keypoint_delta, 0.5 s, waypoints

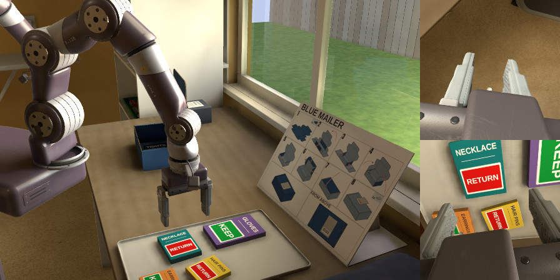R -63 554 850, -1 100 1, 90 0 44, 94. L -546 496 1368, 1 100 1, -45 1 -89, 39. Base. Camera 667, 0 39 92, 100 1 0

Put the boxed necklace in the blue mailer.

R505501477501499496500500498 L500500500500500500500500500 B500500500
